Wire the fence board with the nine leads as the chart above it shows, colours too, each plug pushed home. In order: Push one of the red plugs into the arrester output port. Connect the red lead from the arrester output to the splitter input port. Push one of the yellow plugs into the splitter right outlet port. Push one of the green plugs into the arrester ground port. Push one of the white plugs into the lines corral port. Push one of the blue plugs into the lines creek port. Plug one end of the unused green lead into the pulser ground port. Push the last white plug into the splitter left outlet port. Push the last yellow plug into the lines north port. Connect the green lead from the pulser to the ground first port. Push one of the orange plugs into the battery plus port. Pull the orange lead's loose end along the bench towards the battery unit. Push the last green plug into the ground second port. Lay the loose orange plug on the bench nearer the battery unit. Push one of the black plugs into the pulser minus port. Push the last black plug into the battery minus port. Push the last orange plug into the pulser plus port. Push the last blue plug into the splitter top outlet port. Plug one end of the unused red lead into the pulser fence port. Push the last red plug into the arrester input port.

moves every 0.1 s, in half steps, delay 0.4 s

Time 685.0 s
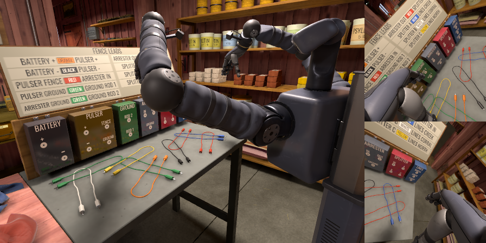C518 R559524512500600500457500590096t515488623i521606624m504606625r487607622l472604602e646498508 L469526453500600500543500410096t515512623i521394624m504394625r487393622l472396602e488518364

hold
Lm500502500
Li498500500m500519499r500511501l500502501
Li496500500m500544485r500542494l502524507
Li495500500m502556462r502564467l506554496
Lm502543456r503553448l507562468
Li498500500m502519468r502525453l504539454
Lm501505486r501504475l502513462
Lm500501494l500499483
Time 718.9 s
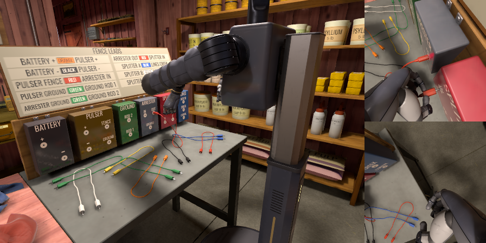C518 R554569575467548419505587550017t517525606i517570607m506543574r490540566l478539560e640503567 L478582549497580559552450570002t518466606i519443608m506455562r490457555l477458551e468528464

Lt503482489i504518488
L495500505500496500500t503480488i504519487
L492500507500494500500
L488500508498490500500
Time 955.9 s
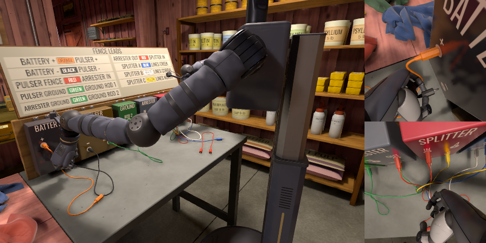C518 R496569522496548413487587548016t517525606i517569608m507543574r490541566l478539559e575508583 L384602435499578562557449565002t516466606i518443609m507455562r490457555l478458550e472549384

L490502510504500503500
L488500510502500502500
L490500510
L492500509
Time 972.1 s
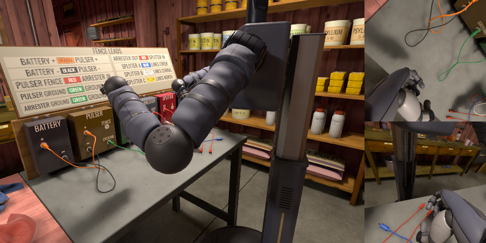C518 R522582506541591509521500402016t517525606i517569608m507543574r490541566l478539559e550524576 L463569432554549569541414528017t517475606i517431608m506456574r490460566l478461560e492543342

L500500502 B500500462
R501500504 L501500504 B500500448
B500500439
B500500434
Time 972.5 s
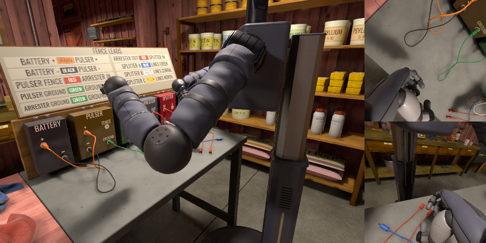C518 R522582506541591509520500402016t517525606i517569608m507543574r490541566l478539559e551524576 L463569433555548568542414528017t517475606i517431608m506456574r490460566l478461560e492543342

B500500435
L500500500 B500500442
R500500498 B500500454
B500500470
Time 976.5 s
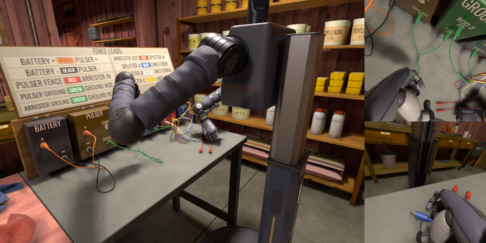C518 R548618518542590504510500401016t517525606i517569608m507543574r490541566l478539559e585541568 L466569471574549546549414513017t517475606i517431608m506456574r490460566l478461560e463543376

Rt500501500i500495500
Rt500503500i501495500
Rt500504500i501495500
Rt500504500i501495500
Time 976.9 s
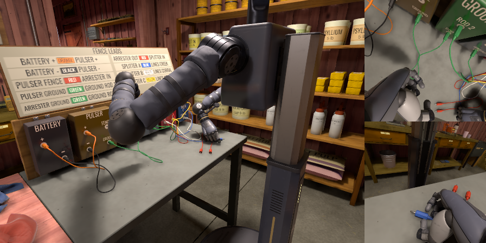C518 R548618518542591504510500401009t518530606i518563608m507543574r490541566l478539559e585541568 L466569471574549546549414513017t517475606i517431608m506456574r490460566l478461560e463543376

Rt500502499i500498499r500500499
Rt501506496i501494495m500500497r500500497l500500498
Rt501511494i502490493l501500497
Rt501511494i502489493m500500497r500500497
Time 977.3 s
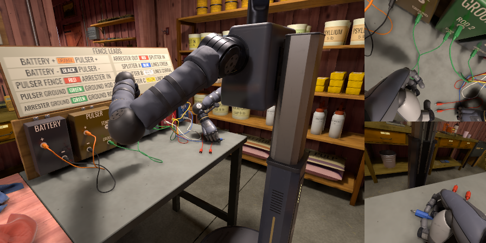C518 R548618518542591504510500401004t518532607i519558608m507543574r490541566l478539559e585541568 L466569471574549546549414513017t517475606i517431608m506456574r490460566l478461560e463543376

Rt501512495i502488494m500500497r500500497l501501498
Rm500500497l501500498
Rm500500497r500500497l500500498
Rm500500497l500500498
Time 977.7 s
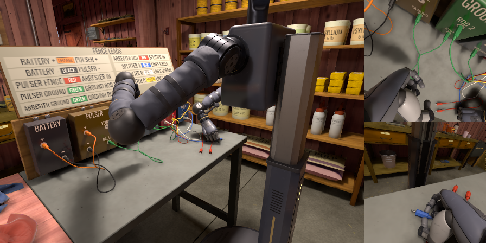C518 R548618518542591504510500401002t518533606i519557607m507543572r490541564l479539558e585541568 L466569471574549546549414513017t517475606i517431608m506456574r490460566l478461560e463543376

Rm500500497r499500497l500500498
hold
R500496500t502517490i504483489m500500497r500501498l500501498 L506502501500492502500t500498500i500502500
R500486500t502520488i504481487r500501498 L516508503498480508500t501491497i501508497m500500498r500500498l501499498
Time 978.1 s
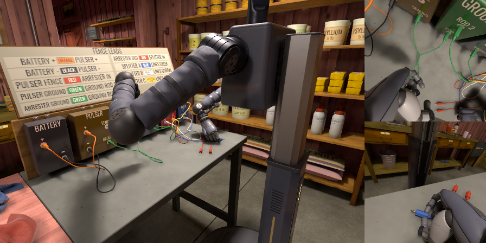C518 R548618518542591504510500401001t518534606i518557608m507543569r491541561l479540555e585541568 L466569471574549546549414513017t517475606i517431608m506456574r490460566l478461560e463543376

R503472505500498502500t503521487i505480486m500501498 L529514508495464513500t500498499i500502499m501500500r501500500l501500500
R508458512499492504500r500501499l500501499 L541518511492450517500t501491497i501508497m500500498r500500498l501500498
R518458532498482508500m500501499r500501499 L550518515490442520500t500502502i500499502m500500502r500500501l500500501
R529468557497470514500 L556520518487434522500t500499500i500504500m499500500r499500500l500500499e516556548
R535482569495466515500 L557516520483428521500t499504502i499497502m500500502r500500501l500500501e507564583
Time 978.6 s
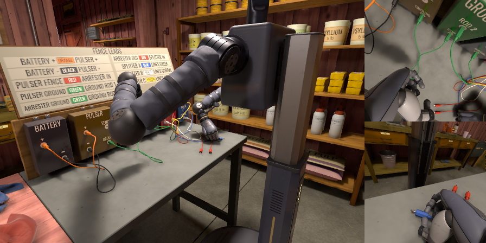C518 R548617518542590504510500401001t518534606i518557608m507543565r490541558l479541552e586541568 L467570472570551551550415517013t517473606i518433607m506456574r490460566l478461559e464544375

R533492566495466513500m500501499r499501499 L557512520482426519500t500502501r500500501e490546616
R526496552496472511500 L549508519482434517500e472516625
R515498534496482507500 L539504517483448511500e449468618
R510498521499488504500 L532504513484458507500e431426612
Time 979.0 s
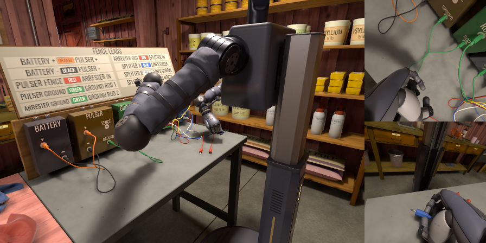C518 R551609525535593508524500403001t518534606i518557608m507544563r490542557l478542551e591535572 L476574475536563569549424544008t518470606i518437607m506457574r490460565l479461559e467550378

R507500514500490502500 L529504508485458505500e439412614
R506500509 L537504510481450504500e461412635
L548504516474438505500e487422650
L553504519473432502500e513438642
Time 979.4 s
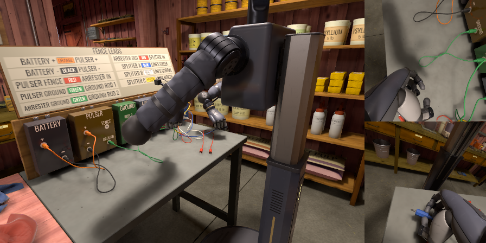C518 R556608536525596511542499409002t518534606i518557608m507545562r490543556l478542551e597530574 L485576479497572569532435569011t517471606i517435608m506457574r490460566l479461559e461553403

L557506522472430498500e524448618
L557512520473428494500e527452596
L556520518473428490500e527450577
L553532519474428486500e526476552
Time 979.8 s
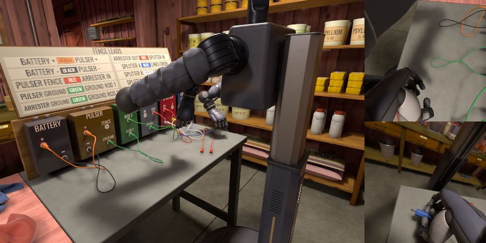C518 R557607538523596512547499412002t518534606i518557608m507545562r490543556l478542551e598529574 L491577481471579554508446584011t518471607i517435608m506457574r490460566l479461559e453535432

L555542522477428485500e527520528
L553558521479430481500
L549572519482432480500
L540580515484436478500
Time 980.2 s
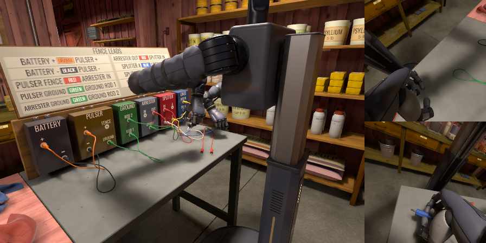C518 R558608539524596512547499412002t518534606i518557608m507545562r490543556l478542551e598530574 L503580484452586516463463585011t518471607i517435608m506457574r490460566l479461559e458524454

L530582512488442479500
L515574507493454484500e515564460
L506562501496468489500
L502540498500482492500
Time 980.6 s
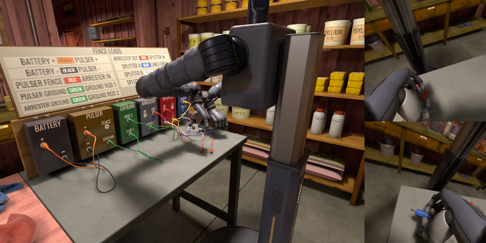C518 R558608539524596512547499411002t518534606i518557608m507545562r490543556l478542551e598530574 L516592487466590473417485554011t518471607i517435608m506457574r490460566l479461559e464533457

hold
hold
hold
hold
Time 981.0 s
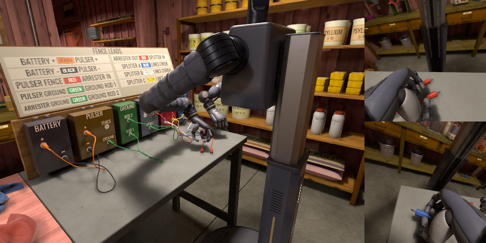C518 R557607539524596512546499411002t518534606i518557608m507545562r490543556l478542551e598529574 L521608488489590458403499523011t518471607i517435608m506457574r490460566l479461559e467546450

hold
L505510495500502500500
L510520490500504500500
L513526488500506502500
L510530490
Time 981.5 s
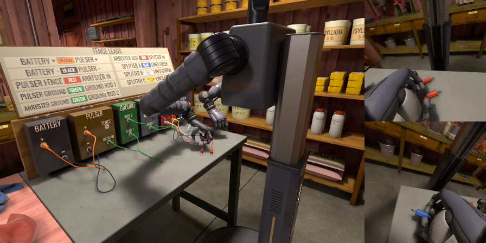C518 R558608538524596512546499411002t518534606i518557608m507545562r490543556l478542551e598529574 L521610488492591459402500520011t518471607i517435608m506457574r490460566l479461559e468547449

L505526495500502500500
L500520498
hold
hold
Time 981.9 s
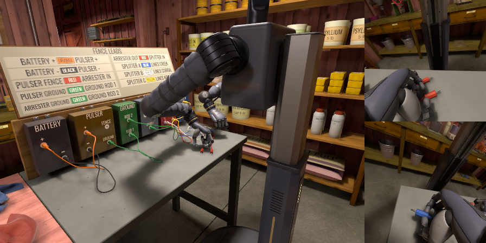C518 R557608538524596512547499411002t518534606i518557608m507545562r490543556l478542551e598529574 L522614486490591459403500523011t518471607i517435608m506457574r490460566l479461559e469548449

L500500500
hold
hold
Lt500495500i501505500
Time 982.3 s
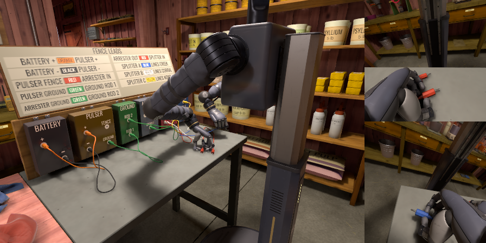C518 R557608538524596512547499411002t518534606i518557608m507545562r490543556l478542551e598529574 L523618486490590459403500523011t518471607i517435608m506457574r490460566l479461559e471550449

hold
hold
Li500505500
Li500505500
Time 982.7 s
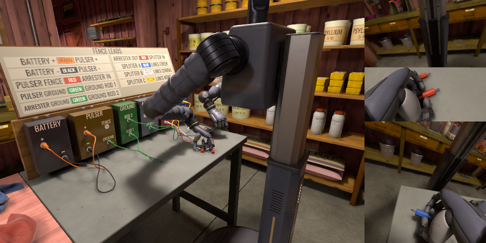C518 R558608538524596512547499411002t518534606i518557608m507545562r490543556l478542551e598529574 L523618486490591459403500523011t518471607i517435608m506457574r490460566l479461559e471550449

Lt500502499i500501499
Lt500497497i501504497m500500498r500500498l500500499
Rt502520488i505479485 Lt501491495i502508495m500500497r500500497l500500497
Lt501493497i501506497m500500497l501500497
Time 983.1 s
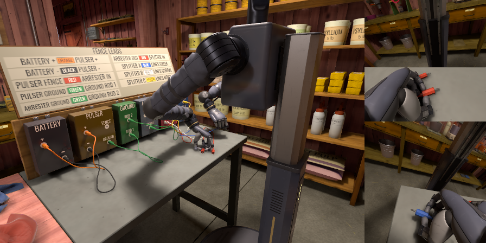C518 R557608538524596512546499411002t518534606i518557608m507545562r490543556l478542551e598529574 L523618486490591459403500523004t518467607i518440608m506457574r490460566l479461559e471550449

Lt500495499i500504499m500500497r500500497
Lt500496499m500500497r500500497l501499498
Lm500500497l501499498
Li501505498m500500497r500500497l500500498
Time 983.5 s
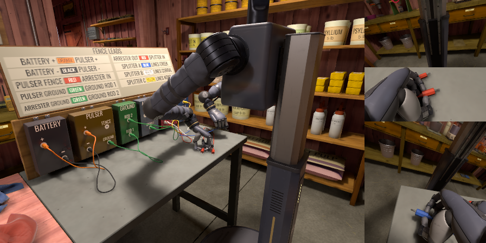C518 R558608538524596512547499411002t518534606i518557608m507545562r490543556l478542551e598529574 L523618486490591459403500523003t518467605i519442607m506457573r490460565l479461559e471550449

Lm500500497l500500498
Lm500500497r500499497l500500498
L500496500t501494497i501507496m500500497l500499498
L500486500t501492496i501509495
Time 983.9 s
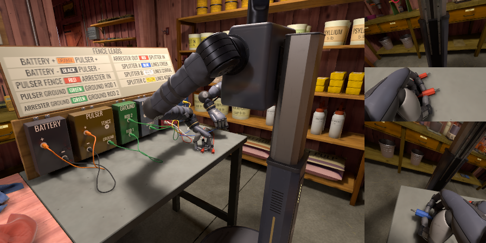C518 R558608538524596512547499411002t518534606i518557608m507545562r490543556l478542551e598529574 L523618486490591459403500523002t518466606i518442608m506456569r490460561l479460555e471550449

L498472498500502500500i502509495m500499498r500499498l500499499
L490454488500504500500t501491496i502510496l500499499
L477444473502508502500r499499499
L456446446503518507500
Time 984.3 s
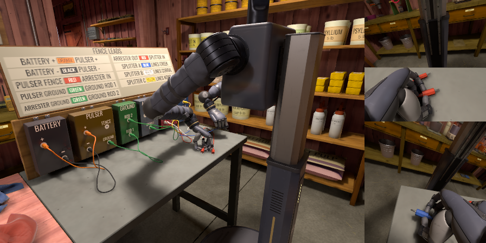C518 R557608538524596512546499411002t518534606i518557608m507545562r490543556l478542551e598529574 L523618486490591459403500523002t518466606i518442608m506456565r490459558l479460553e470550449

L438454424502524509500t501489495i501511494m500499499r499498499
L428464413501526506500t502486493i502513492
L427472411501526506500t502484492i503514491
L427476411503524507500t502482490i503516489
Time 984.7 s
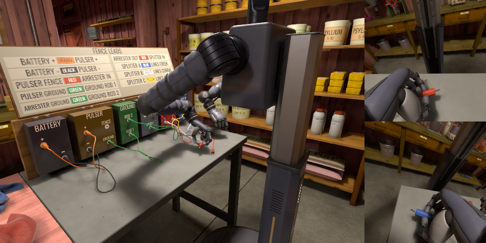C518 R558608539524596512546499411002t518534606i518557608m507545562r490543556l478542551e598529574 L519607482486591460404498528002t518466606i519443608m506455563r490458557l478459551e466546447

L427480411503522507500t502480488i503518487
L425484411503518507500t503479487i504519486
L425486409501516506500i503519486
L425488409501514504500
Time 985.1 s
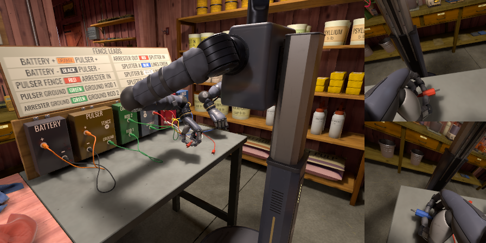C518 R557608538524596512546499411002t518534606i518557608m507545562r490543556l478542551e598529574 L506600466476591465411493544002t518466606i519443608m506455563r490457556l478458551e454537434

L427488409503514505500t503480488i504519487
L427488409503514507500
L425486411503514507500
L425486411503512505500
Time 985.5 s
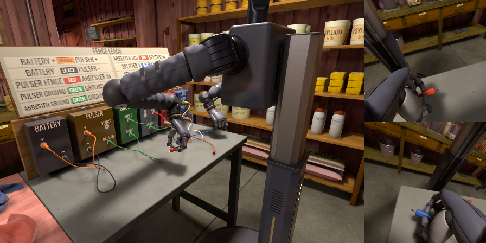C518 R557608538524596512546499411002t518534606i518557608m507545562r490543556l478542551e598529574 L487596444466590473419487557002t517465606i518443608m506454563r489457556l478458551e447529414

L427488411503512505500t503482489i504517488l500500499
L427488409503514505500t503480488i504519487
L425488409503514505500
L425488411503514505500t503482489i504517488
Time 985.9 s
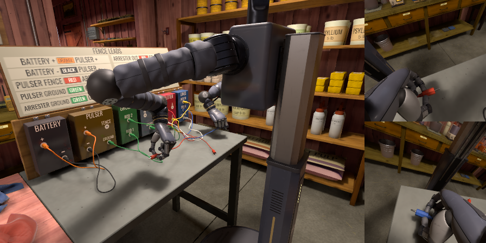C518 R557608538524596512546499411002t518534606i518557608m507545562r490543556l478542551e598529574 L472594427461589478425483564002t518465606i519443608m506454563r489457556l478458551e447520389

L430488416503514505500t503480488i504519487
L440488426503512505500
L451492441503508505500
R500500500 L466494460502506502500
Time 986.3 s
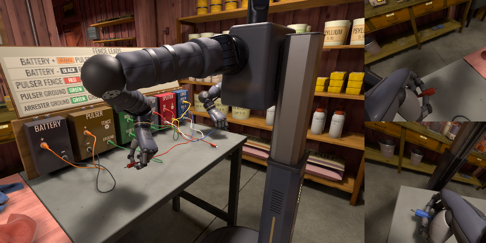C518 R557607538524596512546499411002t518534606i518557608m507545562r490543556l478542551e598529574 L453591405456589486433478571002t518465606i518443608m506454563r489457556l478458550e456511366

L479496475t502485491i503515490l500499500
L490498488500502502500t502489495i502511494m500500499r500499499
Lt501491496i501509495r500500499
hold
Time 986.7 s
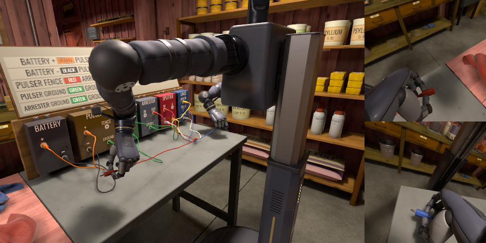C518 R558607538524596512546499411002t518534606i518557608m507545562r490543556l478542551e598529574 L441589390453588492440474575002t518465606i519443608m506454563r489457556l478458550e468505351

hold
hold
hold
hold
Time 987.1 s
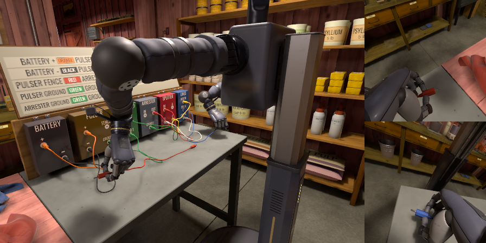C518 R557607538524596512547499411002t518534606i518557608m507545562r490543556l478542551e598529574 L439589388452587492441474576002t518466606i518443608m506454562r490456555l477458550e470504349

hold
hold
R500488500502494502500 L498494510502504500500
R500474500504486503500 L496488520502510500500
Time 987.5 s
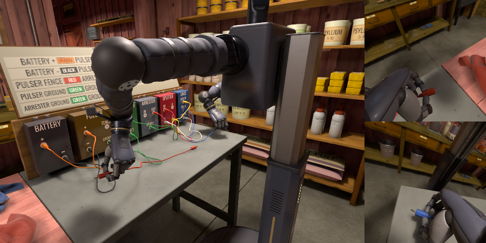C518 R557608538524596512547499411002t518534606i518557608m507545562r490543556l478542551e598529574 L439589388452587492441474576002t518466606i518443608m506455562r490457555l477458550e470504349

R496456501506478501500 L495482536502516500500
R489444502508470502500 L493476552504524503500
R475432503511460504500 L491470572505534503500
R460426506513454505500 L490468588507542504500
R447430509513450505500e430458504 L490474594509544504500
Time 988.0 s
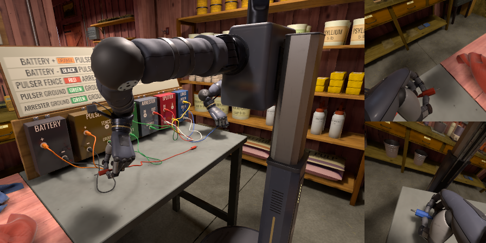C518 R557604539521597515553502415002t518534606i518557608m507545562r490543556l478542551e598528575 L438587391451587496445473579002t518466606i518443608m506455562r490457555l477458550e470504349

R440444512511450506500e424440502 L492482596510546502500
R438460512511450508500e425436496 L492490596510548502500e465502540
R440472512510450510500e438446493 L494496595510548502500
R440484514510450512500e443450488 L494498595510548500500
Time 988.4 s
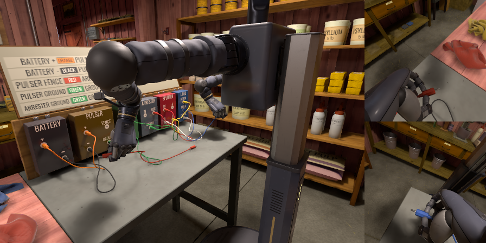C518 R550589540511595528576510436002t518534606i518557608m507545562r490543556l478542551e591523576 L437580408450586513468468589002t518466606i518443608m506455562r490457555l477458550e465505354

R440492514508450512500e453460488 L492500596509548498500t501490495i502510494m500500501r500500501l501501501
R440498514506450511500e464474488 L483502599509546498500
R440500514505450513500 L475504599509542498500
R440498514505452515500 L465504597509540498500
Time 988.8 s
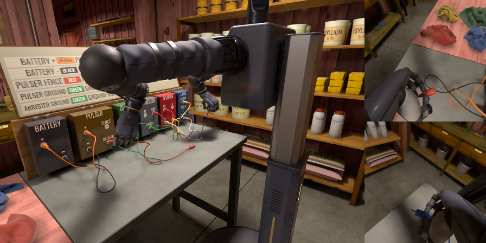C518 R536581543492593537593520470002t518534606i518557608m507545562r490543556l478542551e575510575 L435579430458584536502462592002t518466606i518443608m506455562r490457555l477458550e458506362

R440498514503452515500 L460506594509540498500t502488494i503512493
R440498512501450515500 L454508580507538497500t502485492i503514491
R440496514499450514500 L452510563507534497500t502483491i503516490
R439496518497452516500 L458510544507528497500t502481490i503518488
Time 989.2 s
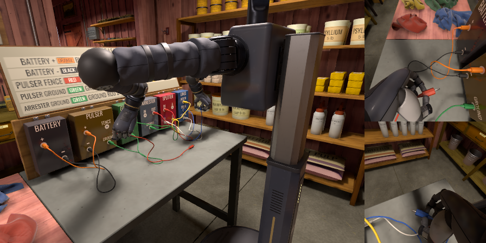C518 R522580546470589534595530507002t518534606i518557608m507545562r490543556l478542551e567504573 L432579453475582552531456584002t518466606i518443608m506455563r490457556l478459551e452507373

R438498522497452516500e522502511 L468508526504520499500t503480488i504519486
R441506528495456513500 L483504513502512498500
R448512534496460511500 Lt503482489i503518487
R457514532496468507500 Lt502486493i503514491m500500499r500500499l500499499
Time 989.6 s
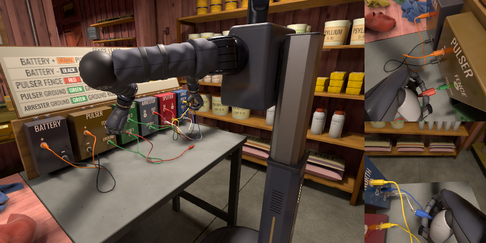C518 R510579548452585521585538537002t518534606i518557608m507545562r490543556l478542551e566502573 L424581468490579560550452572002t518466606i519443608m506454563r490457556l478459551e448509382

R468514526497478505500 Lt501491496i502510494
R483508515 Li502509495
R497502505500498502500 Lt501491496
Lm500500501
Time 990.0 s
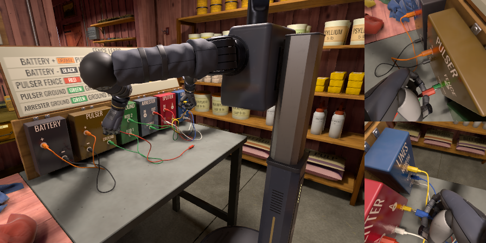C518 R495581555440580499562548563002t518534606i518557608m507545562r490543556l478542551e571503574 L420582472498578562556450566002t518465606i519443607m506454563r490457556l478459551e447509384

hold
R500500500500500500500
hold
L498500502500498500500
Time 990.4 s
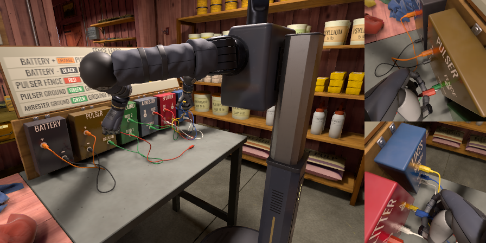C518 R492582557439579493556550566002t518534606i518557608m507545562r490543556l478542551e572504575 L420582472497578562556450566002t518466606i520443608m506455562r490457555l478458550e447509384

L492500507498496498500
L490500510496494497500
L489500512495494497500
L489500512497494495500
L487500512498496498500
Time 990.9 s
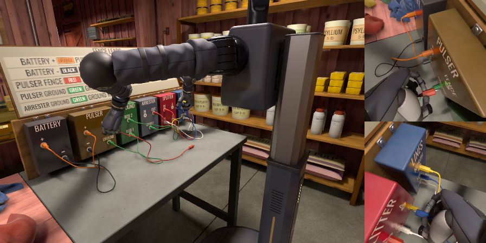C518 R492582557439579493556550566002t518534606i518557608m507545562r490543556l478542551e572504575 L420582472497578562556450566002t518466606i520443608m506454563r490457555l478458550e447509384

L490500510498498498500
L491500506e495490513
L493498505e498492508
Lt503490495i501511493l501501501
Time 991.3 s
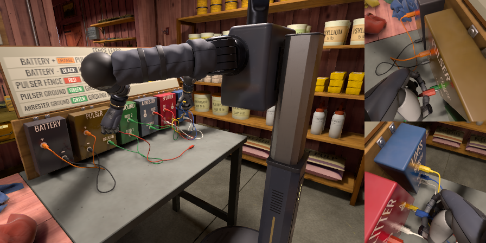C518 R492582557439579493556550566002t518534606i518557608m507545562r490543556l478542551e572504575 L418582474497580560552450570002t518466606i520443608m506454563r490457555l478458550e446509388

Lt503488494i501513492
Lt503485492i501515490
Lt503483491i501517489
L497500504t504480489i503518487
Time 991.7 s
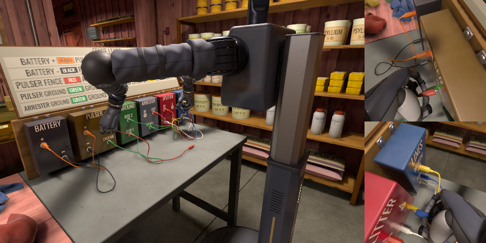C518 R492582557439579493556550566002t518534606i518557608m507545562r490543556l478542551e572503575 L415582476497581559550450571002t517466606i520442608m506454563r490457555l478458550e445508391

L497500505500498502500t505479488i504519487
L494500509500492500500
L489500512498488498500
L486498516496484497500
